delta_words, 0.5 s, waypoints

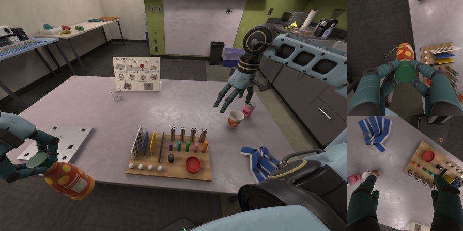R 234 310 386, 0 100 0, -90 0 -43, 112, tips 19 -66 131, 19 66 131, -19 66 131, -19 -66 131. L -308 278 128, 0 100 -1, 28 1 96, 16, tips 19 16 130, 19 -16 130, -19 -13 130, -19 12 130. Base. Camera 1425, 0 71 71, 100 0 0

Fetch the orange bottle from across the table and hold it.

R near 1 tipaway 0 L up 2 near 1 tipaway 0 close 15t499475487i504537475m505527484r505471482 B511514496
